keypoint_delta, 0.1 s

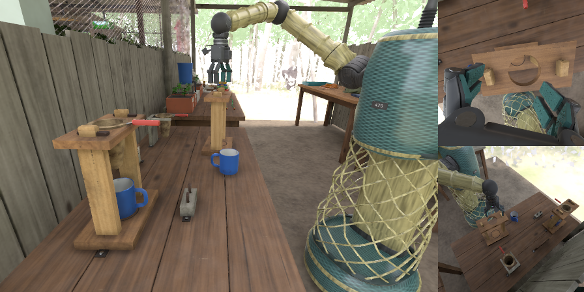R 6 87 1045, 0 100 0, 51 0 86, 98. Base. Camera 1187, 1 36 93, 100 -2 0

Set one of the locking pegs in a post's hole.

R493493449505502498502500500 B500500500
